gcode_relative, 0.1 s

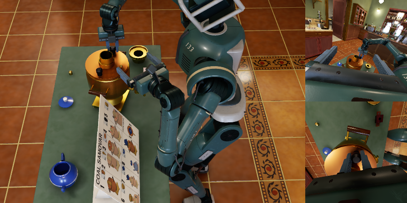R 441 -153 274, -1 -1 -100, -99 -15 1, 26. L 323 235 557, 57 -82 -7, -82 -57 2, 110. Base. Camera 273 1168 1462, -1 -65 -76, -100 1 0

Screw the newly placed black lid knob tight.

T1 G91 G1 X0.0 Y0.0 Z0.0 A0.0 B0.0 C0.0 S16.8
